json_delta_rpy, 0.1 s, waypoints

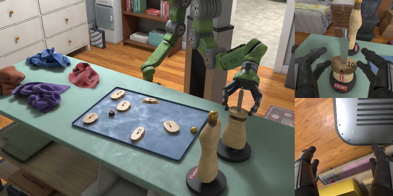R 179 -182 447, 0 0 -100, 0 100 0, 126, tips 18 -74 147, 18 74 147, -18 74 147, -18 -74 147. L 341 722 982, 70 50 -50, 58 -81 0, 80, tips 18 48 147, 18 -48 147, -18 -41 147, -18 40 147. Base. Camera 1110 1413 1627, -43 -74 -52, -86 51 -1

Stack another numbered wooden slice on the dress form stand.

{"right": {"position": {"x": 0.0, "y": -0.5, "z": -0.4}, "rotation": {"roll": 0.1, "pitch": 0.0, "yaw": 0.0}, "thumb": {"thumb_x": 0.0, "thumb_y": 0.1, "thumb_z": 0.0}, "ring": {"ring_x": 0.0, "ring_y": 0.1, "ring_z": 0.0}}, "left": {"position": {"x": -0.4, "y": 0.3, "z": -13.8}, "rotation": {"roll": 0.1, "pitch": 0.0, "yaw": -0.7}, "thumb": {"thumb_x": 0.0, "thumb_y": -0.4, "thumb_z": 0.0}, "index": {"index_x": 0.0, "index_y": 0.2, "index_z": 0.0}, "middle": {"middle_x": 0.0, "middle_y": 10.0, "middle_z": -1.0}, "ring": {"ring_x": 0.0, "ring_y": -9.8, "ring_z": -0.9}}, "base": {"forward": -0.1, "left": 0.2, "turn_left": 0.0}}
